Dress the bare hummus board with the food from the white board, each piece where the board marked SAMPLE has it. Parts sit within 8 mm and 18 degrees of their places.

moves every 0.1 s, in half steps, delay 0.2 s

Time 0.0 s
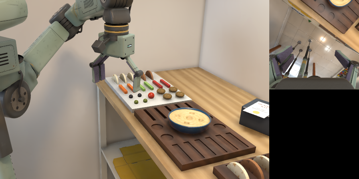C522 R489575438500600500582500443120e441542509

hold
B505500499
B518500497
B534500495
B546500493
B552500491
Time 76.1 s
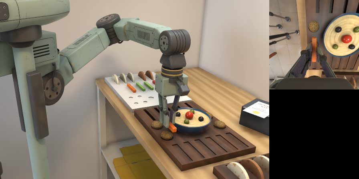C522 R529607449499600501593500537014e481551524

R523530448
R511526474
R505514491
hold
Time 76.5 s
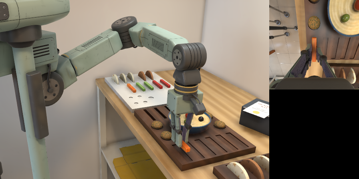C522 R536613431499600501593500537014e495553511

hold
hold
R499508502
R501518503
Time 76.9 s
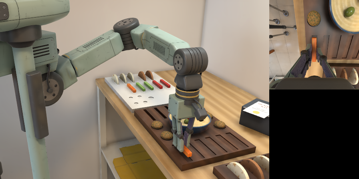C522 R537615430500600500593500537014e495553511

R502520501
R500514500
R500508500
R500504500500500500507
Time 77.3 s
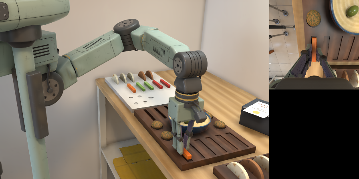C522 R537618431500600500593500537014e496554511

hold
hold
hold
hold
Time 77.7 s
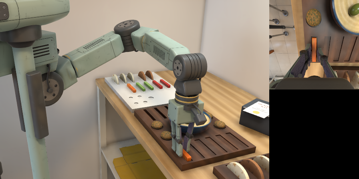C522 R537619431500600500593500537021e496555511

hold
R500482500
R501462503
R498440511
R493430526500500500503
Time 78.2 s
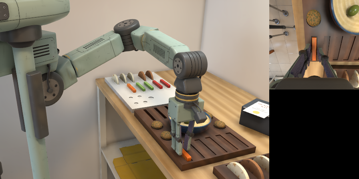C522 R537615431500600500593500537021e495553511

R486446560
R481470592
R476488607
R476492607
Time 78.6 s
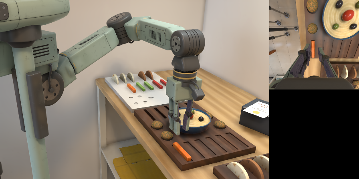C522 R535604440500600500593500537024e489549515

R477496606
R477500606
R477500606
R477500606
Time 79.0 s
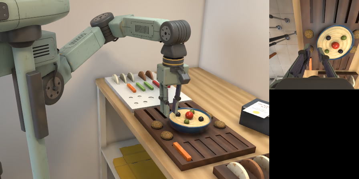C522 R529602466500600500593500537024e468552533

R477500606
R476502607
R476502607
R477500606
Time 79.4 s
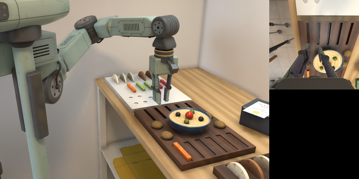C522 R524602489500600500593500537024e451557541

R476500607e426490509
R479500607e431486505
R477498606
R476500607
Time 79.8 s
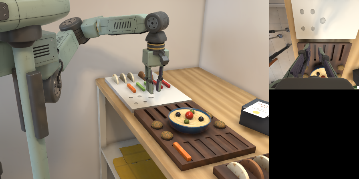C522 R519602512500600500593500537024e436558544

R476504607
R476506607e459496498
R477514606e461484495
R477520601e473496498
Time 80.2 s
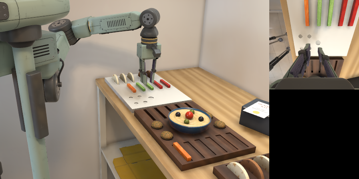C522 R513603536500600499593500537024e425560545

R480530593
R485536578
R491534549
R495528523
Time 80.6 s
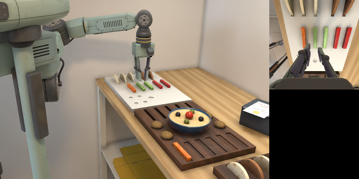C522 R509609555500600499593500537024e420562545

R499516506
hold
hold
hold
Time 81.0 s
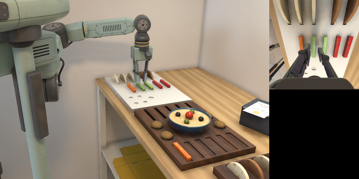C522 R508613559500600500593500537024e420564545

hold
R500512500
R497522501
R497526501
R500520500
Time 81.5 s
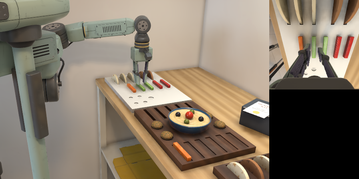C522 R508615559500600500593500537024e419565545

R500514500
R500508500
hold
hold
